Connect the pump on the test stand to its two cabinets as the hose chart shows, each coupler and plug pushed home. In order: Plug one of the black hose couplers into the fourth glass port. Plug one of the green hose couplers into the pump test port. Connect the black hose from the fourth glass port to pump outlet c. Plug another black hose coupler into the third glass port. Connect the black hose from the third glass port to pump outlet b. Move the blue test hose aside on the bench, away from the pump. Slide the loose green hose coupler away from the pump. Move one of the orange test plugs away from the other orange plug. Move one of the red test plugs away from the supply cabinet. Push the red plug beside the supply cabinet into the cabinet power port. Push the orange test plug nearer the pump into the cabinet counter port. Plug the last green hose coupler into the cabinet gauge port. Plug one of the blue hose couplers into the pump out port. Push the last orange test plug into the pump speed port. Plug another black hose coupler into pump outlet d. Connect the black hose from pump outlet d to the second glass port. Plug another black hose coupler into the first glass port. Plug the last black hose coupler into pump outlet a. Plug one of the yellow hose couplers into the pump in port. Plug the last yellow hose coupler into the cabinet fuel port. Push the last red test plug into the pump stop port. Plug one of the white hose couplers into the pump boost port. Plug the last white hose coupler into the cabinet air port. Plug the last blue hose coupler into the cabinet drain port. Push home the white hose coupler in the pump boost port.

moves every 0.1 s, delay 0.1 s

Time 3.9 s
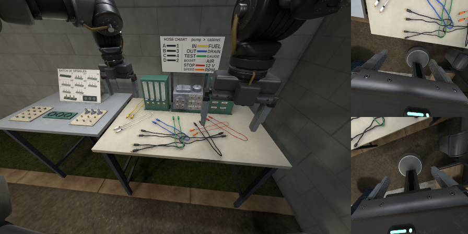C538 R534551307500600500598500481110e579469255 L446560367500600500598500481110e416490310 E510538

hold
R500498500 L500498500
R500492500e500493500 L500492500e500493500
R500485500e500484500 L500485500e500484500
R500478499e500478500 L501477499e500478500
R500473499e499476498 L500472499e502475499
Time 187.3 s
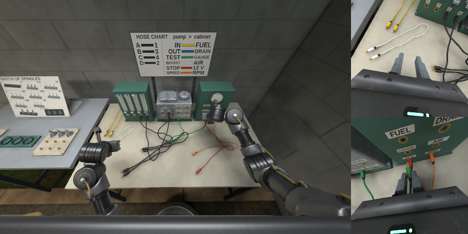C548 R555655386500581558600500500013e589626292 L416647335483577562598508517031e448647242 E500548

hold
hold
hold
R501497501
R502493503
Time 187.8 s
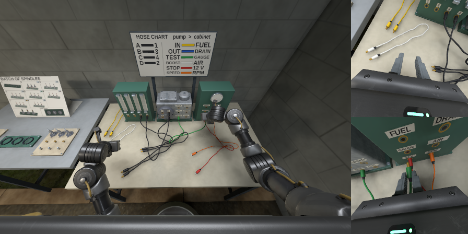C548 R555655386500581558600500500013e588626292 L416647335483577562598508517031e448647242 E500548

R503489505
R504487507
R503490509
R503495511499500499500
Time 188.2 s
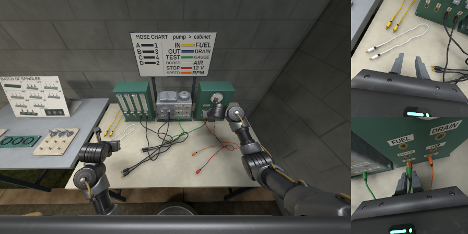C548 R556651387500581558600500500013e587625295 L416647335483577562598508517031e448647242 E500548

R502503510
R501509507500500500500
R501512505
R501511504
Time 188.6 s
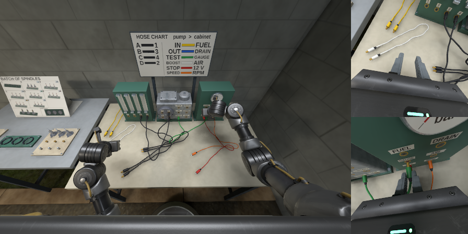C548 R556652391500582557600500500013e587622297 L416647335483577562598508517031e448647242 E500548

R501507506
R500503508
R500501509
R500499509
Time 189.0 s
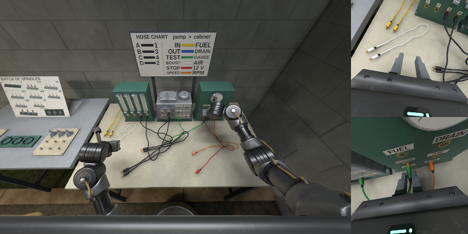C548 R557655393500582557600500500013e589621298 L416647335483577562598508517031e448647242 E500548

hold
R500500509
hold
hold
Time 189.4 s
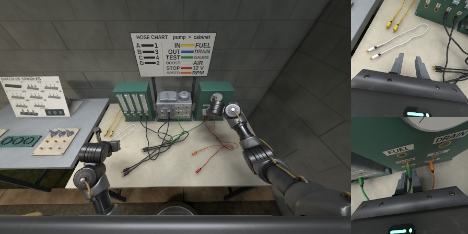C548 R557655394500583556600500500013e588621300 L416647335483576562598508517031e448647243 E500548

hold
R500499505
R500499502
R499499496e506503495
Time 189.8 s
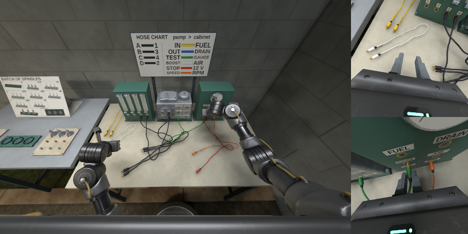C548 R557656394500582557600500500013e588621299 L416647335483577562598508517031e448647243 E500548

R498499490
R498500484
R497499482
R497499486
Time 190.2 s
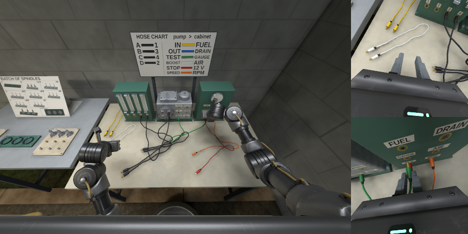C548 R556655389500582558600500500013e590623296 L416647335483577562598508517031e448647242 E500548

R497500491
R498500496
hold
R500500499
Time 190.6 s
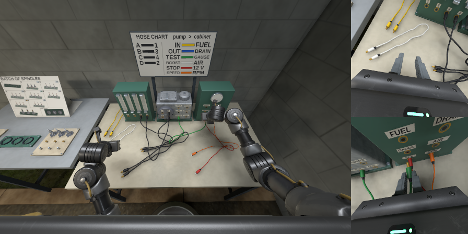C548 R555655386500582558600500500013e588625293 L416647335483577562598508517031e448647242 E500548

hold
hold
hold
R501497501499500500500
R502493503497500500500
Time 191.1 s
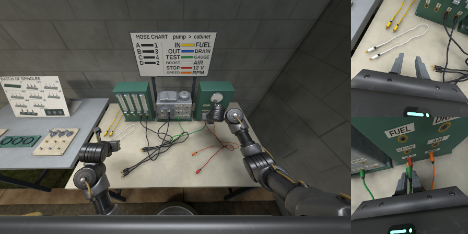C548 R555655386500582558600500500013e588625293 L416647335483577562598508517031e448647242 E500548

R503488505496500500500
R503487506495500500500
R503488508495500499500
R502493510496500499500
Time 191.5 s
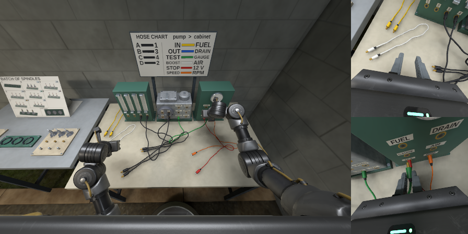C548 R556651387500584554600500500013e582624297 L416647335483577562598508517031e448647242 E500548

R502501510
R501509508499500500500
R501512506
R501512505
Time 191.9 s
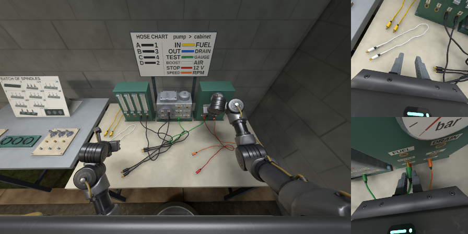C548 R556651391500586550600500500013e581620301 L416647335483577562598508517031e448647242 E500548

R501509506
R500504508
R500500508
R501499507
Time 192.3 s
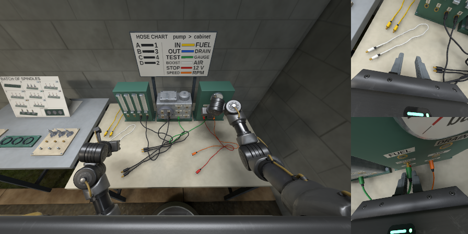C548 R556655393500587550600500500013e584619302 L416647335483577562598508517031e448647242 E500548

R502499505
R502499504501500500500
hold
hold
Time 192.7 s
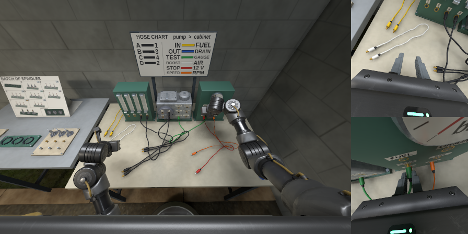C548 R556655395500587550600500500013e584618303 L416647335483577562598508517031e448647243 E500548

R502499503502500500500
R501499505503500500500
R502499512
R502499518503501500500
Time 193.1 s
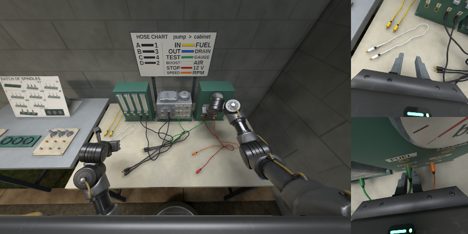C548 R556655395499586551600500501013e585618303 L416647335483577562598508517031e449647243 E500548

R501499518
hold
hold
R501499506502500500500
